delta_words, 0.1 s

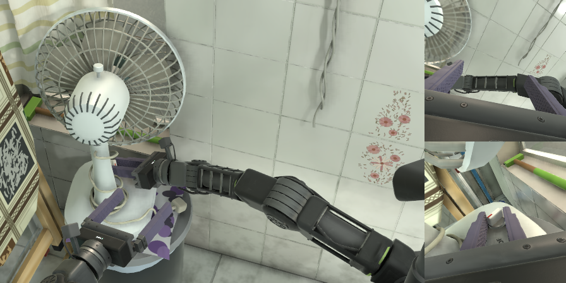R -230 1455 1220, -85 35 40, 48 20 85, 30. L -120 1140 859, 50 7 86, 84 -25 -47, 110. Camera 1928, 1 74 67, 100 -2 0

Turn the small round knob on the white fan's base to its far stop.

R right 1 down 1 near 1 cw 8 tipright 2 close 10 L right 0 tipaway 0
